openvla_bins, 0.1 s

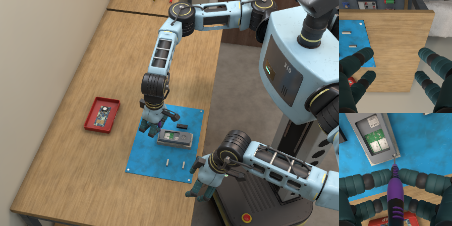R -51 54 1303, -2 62 78, -49 68 -55, 3, tips 18 -10 107, 19 9 107, -19 5 109, -19 -5 109. L 77 199 1060, -34 53 78, -19 77 -61, 58, tips 19 37 131, 19 -36 131, -19 -37 131, -19 36 131. Base. Camera 1135, 0 -62 -79

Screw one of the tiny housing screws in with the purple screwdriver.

128 128 128 128 128 128 0 128 128 128 128 128 128 128 128 128 128 128 128 128 128 128 128 128 128 132 128 128 128 128 128 128 128 128 128 128 128 128 128 128 128
